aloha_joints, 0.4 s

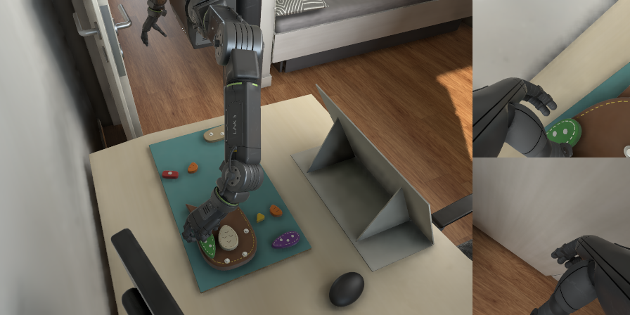R joints 82 128 -132 131 50 -31 19, 160 -427 688, -28 2 -96, 96 -1 -28, 81, tips 13 -10 103, 18 89 104, 3 90 105, -11 90 102, -24 88 86. L joints -14 111 -61 61 34 45 80, 280 731 813, 0 0 -100, -100 -7 0, 46, tips 12 -10 104, 20 -69 105, 5 -69 105, -8 -34 55, -18 -33 50. Torso joints 614. Base. Camera 371 1176 1571, -25 -63 -74, -93 36 0
[-0.245, 1.936, -1.073, 1.072, 0.588, 0.789, 1.395, 0.57, 0.012, -0.010, 0.104, 0.020, -0.069, 0.105, 0.005, -0.069, 0.105, -0.008, -0.034, 0.055, -0.018, -0.033, 0.050, 1.428, 2.230, -2.306, 2.278, 0.880, -0.542, 0.327, 1.00, 0.013, -0.010, 0.103, 0.018, 0.089, 0.104, 0.003, 0.090, 0.105, -0.011, 0.090, 0.102, -0.024, 0.088, 0.086, 0.614, 0.000, 0.000, 0.000]

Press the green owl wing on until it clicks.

[-0.268, 1.914, -1.050, 1.015, 0.568, 0.818, 1.419, 0.16, 0.012, -0.028, 0.104, 0.020, -0.050, 0.105, 0.005, -0.053, 0.105, -0.008, -0.034, 0.055, -0.018, -0.033, 0.050, 1.428, 2.230, -2.306, 2.278, 0.881, -0.541, 0.326, 1.00, 0.013, -0.010, 0.103, 0.018, 0.089, 0.104, 0.003, 0.090, 0.105, -0.011, 0.090, 0.102, -0.024, 0.088, 0.086, 0.614, 0.000, 0.000, 0.000]
